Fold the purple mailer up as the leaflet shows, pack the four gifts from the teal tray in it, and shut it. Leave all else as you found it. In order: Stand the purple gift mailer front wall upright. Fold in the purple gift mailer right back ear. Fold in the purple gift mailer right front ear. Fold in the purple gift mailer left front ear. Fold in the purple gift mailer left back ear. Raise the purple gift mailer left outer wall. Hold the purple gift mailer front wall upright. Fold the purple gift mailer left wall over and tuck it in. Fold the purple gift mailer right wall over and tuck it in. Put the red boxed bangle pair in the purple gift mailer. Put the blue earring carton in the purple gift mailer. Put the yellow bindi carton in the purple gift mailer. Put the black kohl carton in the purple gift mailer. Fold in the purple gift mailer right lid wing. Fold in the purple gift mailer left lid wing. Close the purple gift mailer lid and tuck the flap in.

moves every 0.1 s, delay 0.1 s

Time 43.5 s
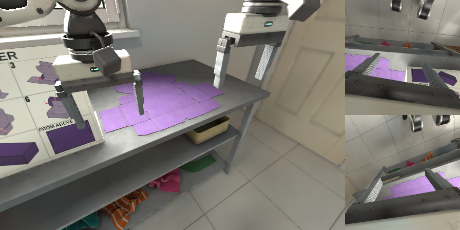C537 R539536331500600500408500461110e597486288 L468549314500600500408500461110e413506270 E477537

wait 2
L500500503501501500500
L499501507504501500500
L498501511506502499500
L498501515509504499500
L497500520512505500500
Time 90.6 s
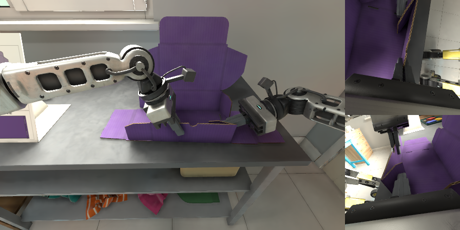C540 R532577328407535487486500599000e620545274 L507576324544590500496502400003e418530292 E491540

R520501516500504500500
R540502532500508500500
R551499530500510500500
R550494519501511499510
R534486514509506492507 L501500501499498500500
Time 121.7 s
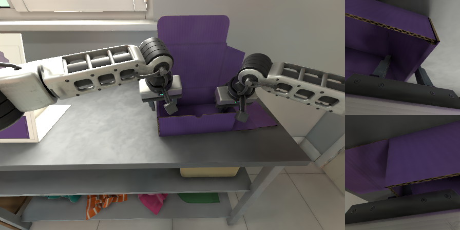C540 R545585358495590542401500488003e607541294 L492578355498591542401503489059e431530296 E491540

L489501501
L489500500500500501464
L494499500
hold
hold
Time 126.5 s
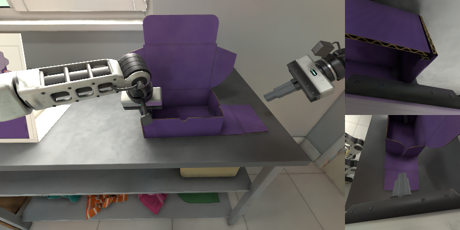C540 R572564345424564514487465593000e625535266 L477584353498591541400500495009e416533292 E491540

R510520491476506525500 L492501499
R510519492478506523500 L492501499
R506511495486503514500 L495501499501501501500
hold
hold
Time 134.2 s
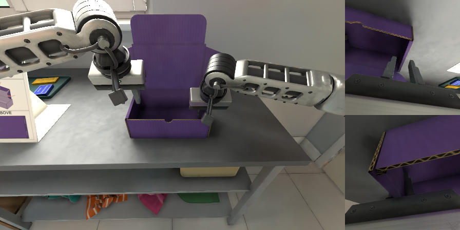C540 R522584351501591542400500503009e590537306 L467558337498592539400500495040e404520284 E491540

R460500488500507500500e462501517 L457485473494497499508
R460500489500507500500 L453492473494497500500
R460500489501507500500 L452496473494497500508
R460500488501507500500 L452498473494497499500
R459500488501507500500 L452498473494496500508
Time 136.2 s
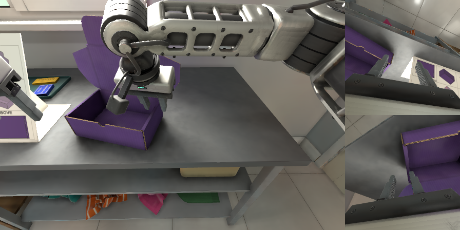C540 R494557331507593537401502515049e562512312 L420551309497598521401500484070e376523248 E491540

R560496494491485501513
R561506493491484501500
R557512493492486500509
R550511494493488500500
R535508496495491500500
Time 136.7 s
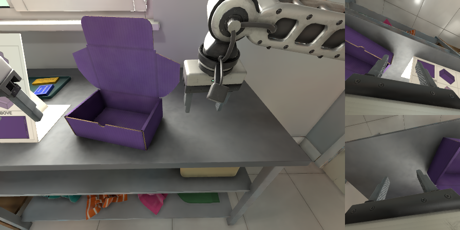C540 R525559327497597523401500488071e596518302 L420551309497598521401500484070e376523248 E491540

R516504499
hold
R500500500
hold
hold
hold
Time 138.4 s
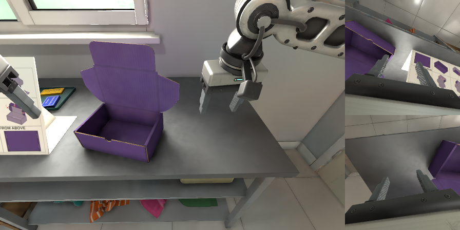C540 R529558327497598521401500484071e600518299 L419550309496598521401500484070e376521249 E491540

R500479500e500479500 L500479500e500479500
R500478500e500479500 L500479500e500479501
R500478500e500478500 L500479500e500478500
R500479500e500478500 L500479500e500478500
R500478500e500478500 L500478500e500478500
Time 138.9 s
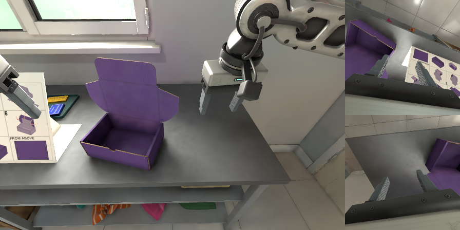C540 R529559327497598521401500484071e600518299 L419550309496598521401500484070e376521249 E491540

R500479500e500478500 L500478500e500478500
R500478500e500478500 L500477500e500477501
R500478500e500478500 L500478500e500477500
R500478500e500478500 L500478500e500477500
R500478500e500478500 L500479500e500478500
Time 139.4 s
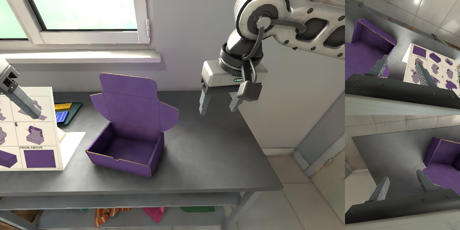C540 R529559327497598521401500484071e600518299 L420550309496598520401500484070e376521249 E491540

R500480500e501479500 L500480500e500479500
R500485500e501480499 L500485500e499480499
R500491500e501487499 L500490500e499486499
R500495500
hold
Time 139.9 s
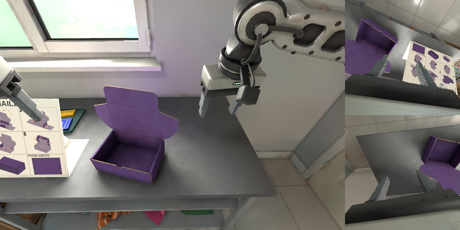C540 R529561327497598521401500484071e600520299 L420552309496598521401500484070e376523248 E491540

hold
hold
hold
hold
B500500498
B500500493
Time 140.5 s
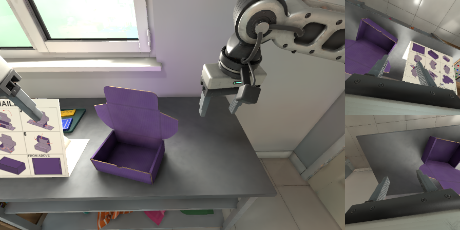C540 R529560327497598521401500484071e600519299 L420551309496598521401500484070e376523248 E491540

B500500486
B500500480
B500500474
R501500500 B500500469
B500500463
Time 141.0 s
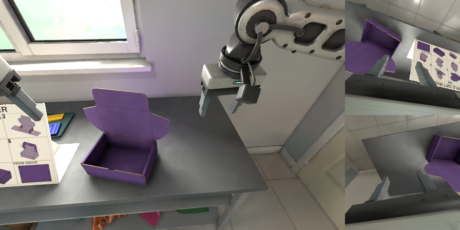C540 R529560327497598521401500484071e600519299 L420551309497598521401500484070e376523248 E491540

B500500458
L501499501 B500500453
B500500448
B500500443
B500500438
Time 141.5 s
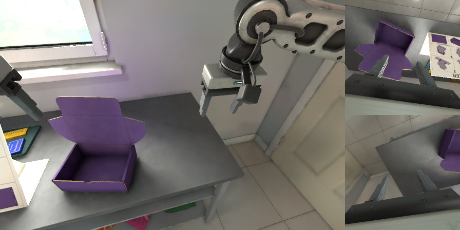C540 R529560327497598521401500484071e600519299 L420551310497598520401500484070e376523249 E491540

B500500434
R501500500 B500500431
B500500428
B500500425
B500500422
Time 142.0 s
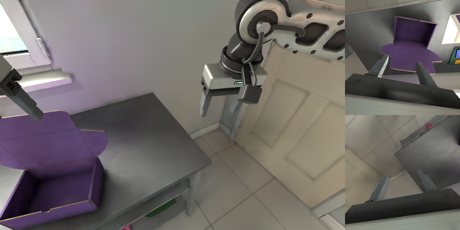C540 R530560327497598521401500484071e601519299 L420551310496598520401500484070e376523249 E491540

L501500500 B500500420
B500500418
B500500417
B500500416
B500500416
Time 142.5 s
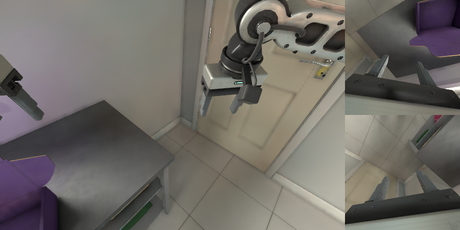C540 R530560327497598521401500484071e601519299 L420551310496598520401500484070e376523249 E491540

B500500416
B500500416
B500500417
B500500419
B500500421
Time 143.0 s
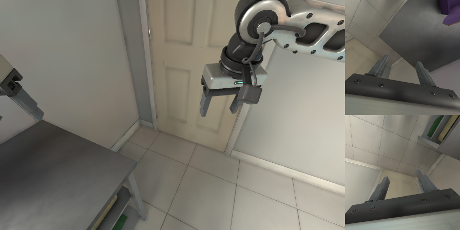C540 R530560327497598521401500484071e600519299 L420551310496598520401500484070e376523249 E491540

B500500423
B500500426
B500500429
B500500432
B500500435
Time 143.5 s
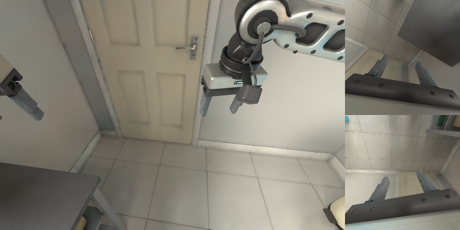C540 R530560327497598521401500484071e600519299 L420551310496598520401500484070e376523249 E491540

L499500500 B500500440
B500500445
R499500500 B500500449
L500500499 B500500454
B500500460
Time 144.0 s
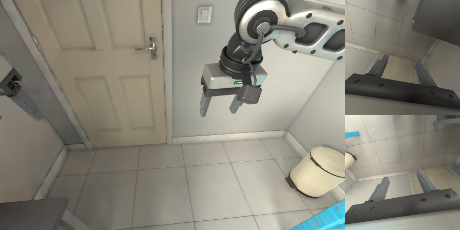C540 R529560327497598521401500484071e600519299 L420551310496598520401500484070e376523249 E491540

B500500465
B500500470
L499500500 B500500476
B500500483
R499500500 L499500499 B500500489
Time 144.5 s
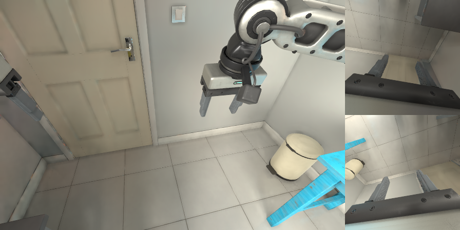C540 R529560327497598521401500484071e600519299 L420551309496598521401500484070e376523249 E491540

B500500495
hold
hold
B499500500
B495500499
B487500499
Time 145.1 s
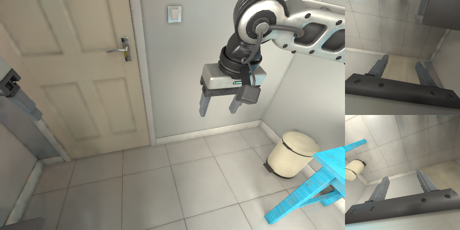C540 R529560327497598521401500484071e600519299 L420551309496598520401500484070e376523248 E491540

B478500498
B470500498
B463500497
B456500497
B449500496
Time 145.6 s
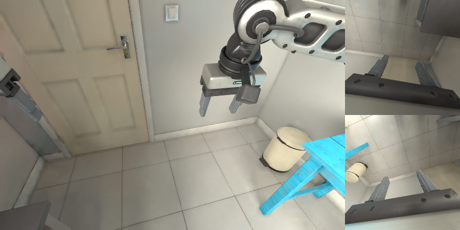C540 R529560327497598521401500484071e600519299 L419551309497598520401500484070e376523248 E491540

B444500496
B440501495
B436501495
B433500495
B431500495
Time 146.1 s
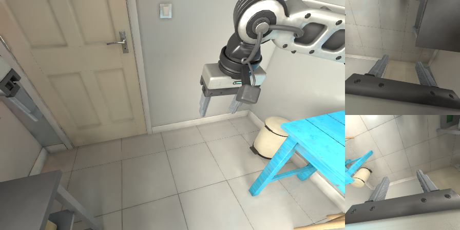C540 R529560327497598521401500484071e600519299 L420551309497598521401500484070e376523248 E491540

B431500495
B431500495
B432500495
B434501495
B437501495
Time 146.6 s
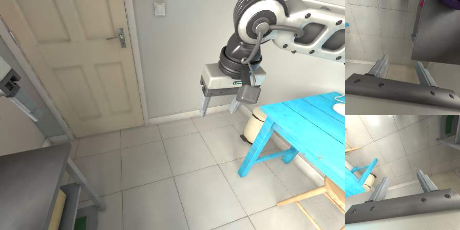C540 R529560327497598521401500484071e600519299 L419551309496598521401500484070e376523248 E491540

B441500496
B446500496
B452500496
B458500497
B465500498
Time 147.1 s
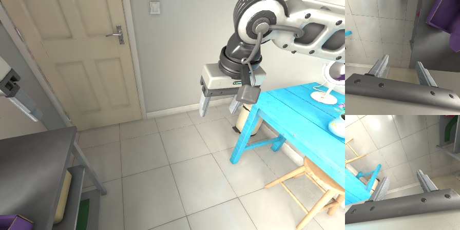C540 R529560327497598521401500484071e600519299 L419551309496598521401500484070e376523249 E491540

B472500498
B480500498
B489500499
B497500501
B500500507
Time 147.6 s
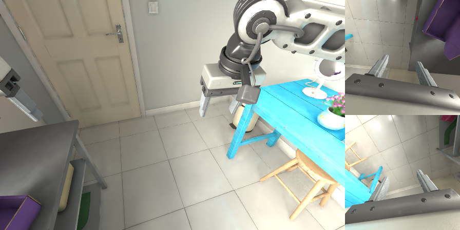C540 R529560327497598521401500484071e600519299 L419551309496598521401500484070e376523249 E491540

B500500517
B500500529
L499500499 B500500540
R499500501 B500500549
R499500500 L499500499 B499500557
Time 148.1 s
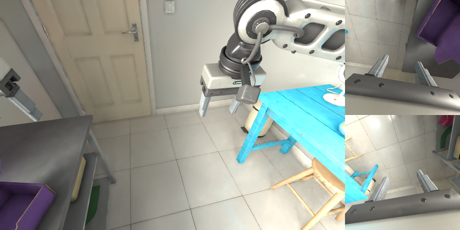C540 R529560327497598521401500484071e600519299 L419551309496598521401500484070e376523248 E491540

B499500564
R499500499 B500500570
B500500574
B500500577
B500500578
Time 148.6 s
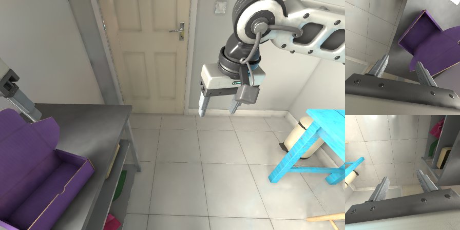C540 R529560327497598521401500484071e600519299 L419551309497598521401500484070e376523248 E491540

B500500577
B500500574
B500500570
B500500564
B500500557
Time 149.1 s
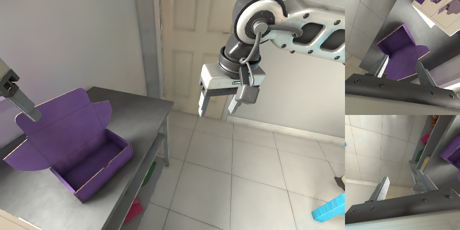C540 R529560327497598521401500484071e600519299 L419551309497598521401500484070e376523248 E491540

B500500549
B500500540
R501500500 B500500530
L501500501 B500500519
B500500508
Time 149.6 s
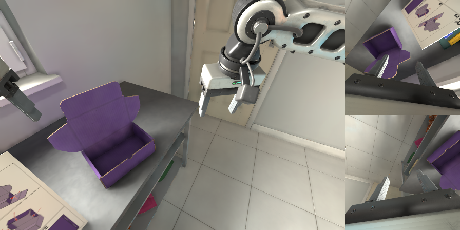C540 R529560327497598521401500484071e600519299 L419551309497598521401500484070e376523248 E491540

R501500500 L501500501
hold
hold
hold
L482503490499493499500
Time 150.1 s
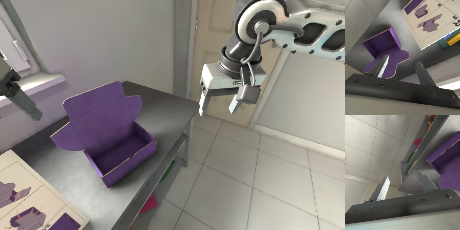C540 R529560327497598521401500484071e600519299 L419551309496598521401500484070e376523248 E491540

L463506480499486498500
L451514474498482498500
L446523472498479498505
L445528471498478498500
L445529470498479499510
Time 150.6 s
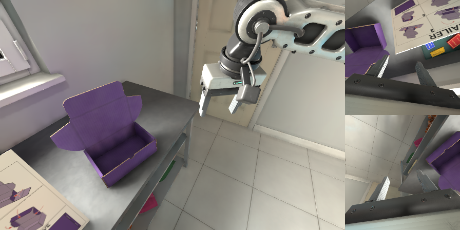C540 R529560327497598521401500484071e600519299 L394560296494599516412503452070e371529224 E491540

L445529471498479499500
L445530471498478499514
L445530471499478500500
Re500499500 L446531471499478500512e507503472
L446531472499479500500e506503480
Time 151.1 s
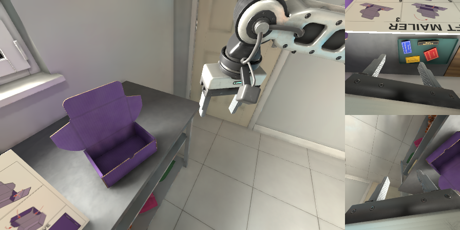C540 R529560327497598521401500484071e600519299 L364577279491599510440502420089e374531203 E491540

L446532473499479500505e504501486
L447533472499478500500e503499490
L448533472499478501500e500500496
L448535472499478501500
L451537475499479502500
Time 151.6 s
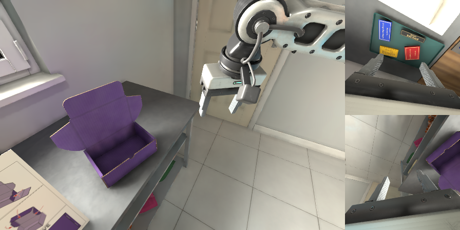C540 R529560327497598521401500484071e600519299 L334596264488599503477501403094e375531199 E491540

L460537480500481502500
L472533486500485501500
L485520493500492501500
L495506499500497501500
L500500501
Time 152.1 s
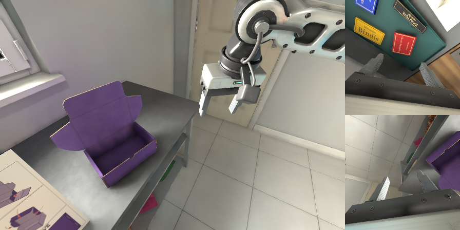C540 R529560327497598521401500484071e600519299 L321609257486599500499500400094e373531205 E491540

hold
hold
hold
L502519501
L503537501
L502544501
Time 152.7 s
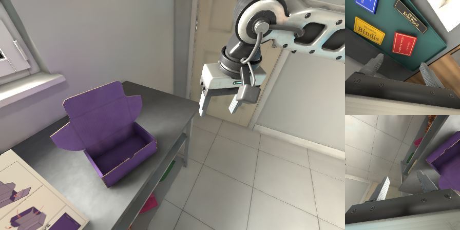C540 R529560327497598521401500484071e600519299 L321615257486599500499500400094e372532208 E491540

L502541500
L502532500
L500523500
L500519500
L500517500501500500496
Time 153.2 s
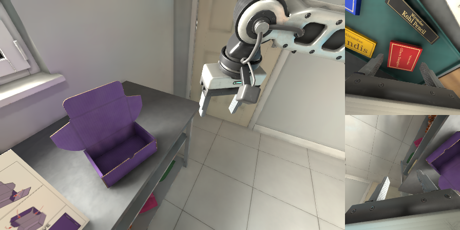C540 R529560327497598521401500484071e600519299 L322633257486599500500500400094e371536217 E491540

L500510500
L500503500500500500496
hold
L500500500500500500496
hold
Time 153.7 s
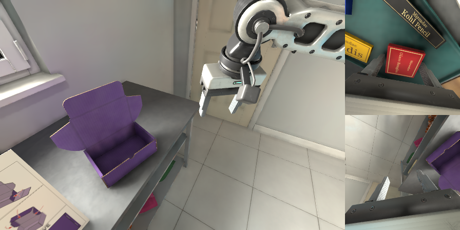C540 R529560327497598521401500484071e600519299 L322637257486599500500500400084e371537219 E491540

L500500500500500500496
hold
L500500500500500500496
hold
L500498500500501500496
L500489500
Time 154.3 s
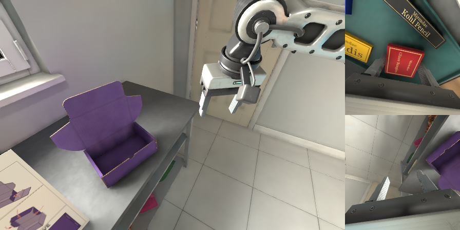C540 R529560327497598521401500484071e600519299 L322637257486599500499500400079e371537219 E491540

L500478500500500500500
L500466500500499500506
L500461500
L500474499
hold
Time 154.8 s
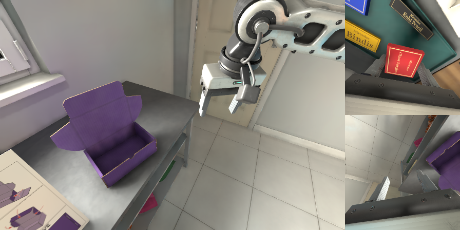C540 R529560327497598521401500484071e600519299 L322621257486599501500501400079e372532210 E491540

hold
hold
L508482506500502500500
Re500499500 L516464513500505500500e504499483
L523454518500506500500
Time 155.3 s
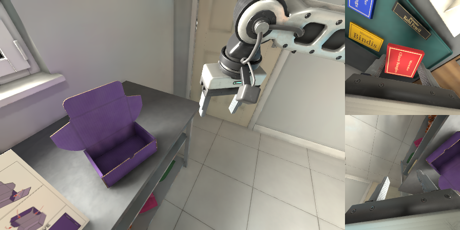C540 R529560327497598521401500484071e600519299 L326613260486599501496500400079e373532205 E491540

L529452521500506499500
L532452523499506499500
L534453525499506500500
L537455526500507500500
L539458526500507499500
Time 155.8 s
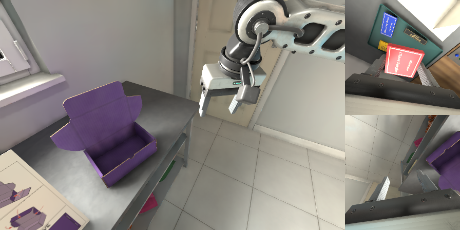C540 R529560327497598521401500484071e600519299 L343587272486599502484500401079e374531203 E491540

L541461527500507499500
L543464528500506499500
L545467530500506499500
L547471530500507499500
L549476531500507500500
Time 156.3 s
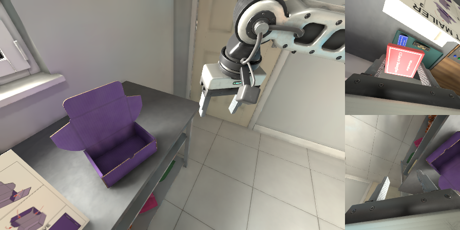C540 R529560327497598521401500484071e600519299 L367568288487599504472500404079e371530216 E491540

L550480532500506500500
Re500501500 L552486533500506499500e502492544
L553492533500507499500
L553498533500507500500
L553505533500507500500
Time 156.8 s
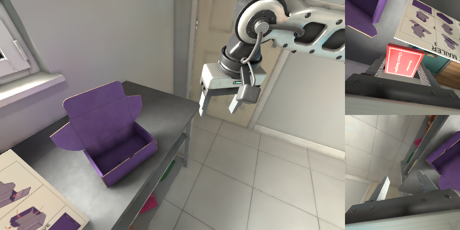C540 R529560327497598521401500484071e600519299 L396561306488599505460500408079e373527241 E491540

L551511534500507500500
L550517534500506499500
L548523533501506499500e522502543
L546528532501507500500
L543532532501507500500
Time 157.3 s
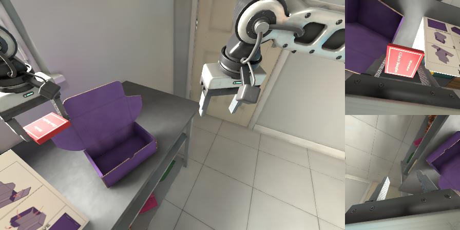C540 R529560327497598521401500484071e600519299 L423572324488599506449500414079e384528266 E491540

L541536532501507500500
L537540531501507500500
L534542531501507500500
L531545531501506500500
L528548531501506500500
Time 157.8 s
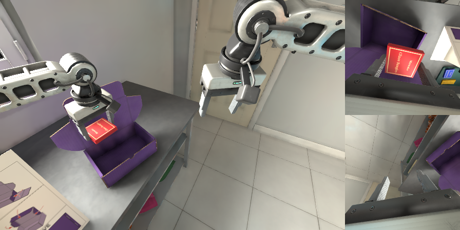C540 R529560327497598521401500484071e600519299 L444594341489599508439500421079e402537283 E491540

L523551530501507500500
L518551528501507500500
L512548521501506500500
L506545515501505500500
L501546508
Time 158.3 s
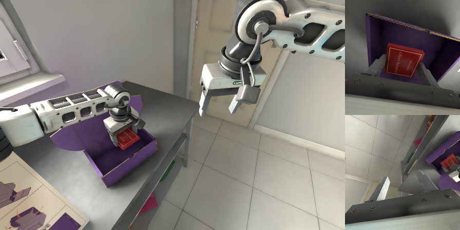C540 R529560327497598521401500484071e600519299 L454620354490599509430500429079e420550291 E491540

L498547502
L497537500
L498523500500500500512
L499511500
hold
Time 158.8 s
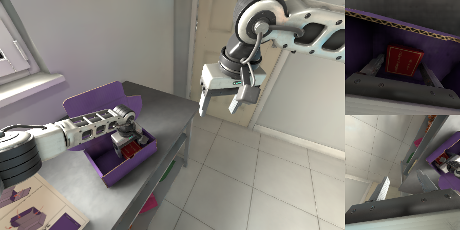C540 R529560327497598521401500484071e600519299 L453637355490599509430500429091e426558290 E491540

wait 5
L500499500
hold
hold
hold
Le500496502
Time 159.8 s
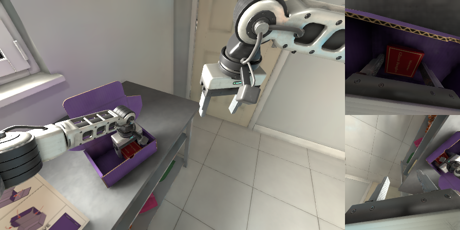C540 R529560327497598521401500484071e600519299 L453637355490599510430500429091e426558290 E491540

Le500490503
Le501487504
Le503485506
Le504485506
Le504486504
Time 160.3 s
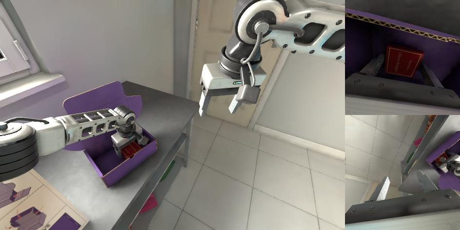C540 R529560327497598521401500484071e600519299 L453637355490599510430500429091e427551293 E491540

Le506487505
hold
hold
hold
L500479500
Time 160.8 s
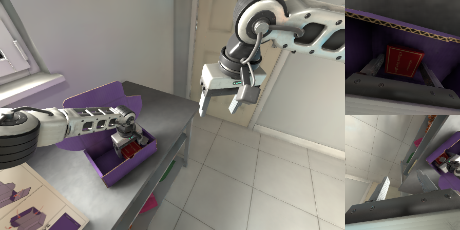C540 R529560327497598521401500484071e600519299 L453637355490599510430500429091e428548294 E491540

L500458500
L499449500
L498451498e486467499
Re500500500 L492454493500499500500e482466495
L484456486499497499500
